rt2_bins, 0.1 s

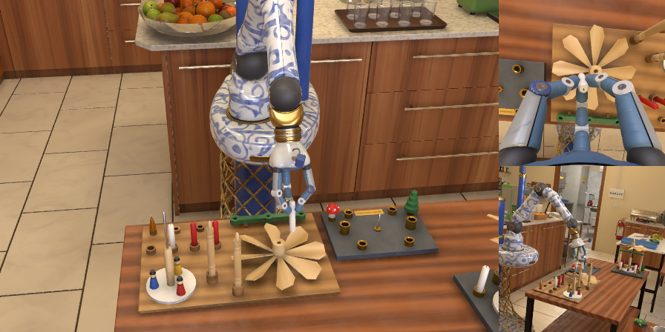R 587 134 149, 40 11 -91, -19 -96 -20, 8, tips 0 -11 145, 12 7 146, -9 5 146. Base. Camera 1608 121 901, -84 -7 -53, -8 100 0

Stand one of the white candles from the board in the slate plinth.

0 125 147 125 127 132 136 245 128 128 128 128 128 128 128 128 128 128 128 128
